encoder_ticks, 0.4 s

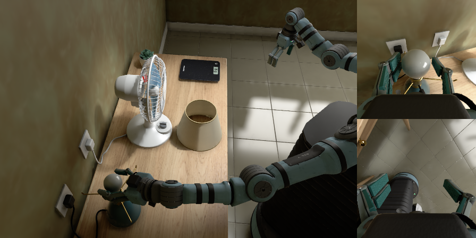R joints 69 0 46 0 -115 0, 552 -211 159, 0 0 -100, 0 -100 0, 120. L joints 46 65 27 80 -39 -45, 458 781 222, 80 42 -42, 47 -88 0, 74. Torso joints 281. Camera -1 880 1047, 50 -40 -77, -63 -78 0
2838,2047,2568,2047,737,2048,120,2566,2793,2360,2955,1609,1536,74,281

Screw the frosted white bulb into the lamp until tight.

2839,2048,2565,2048,739,2048,120,2620,2739,2483,2433,1500,2062,74,281
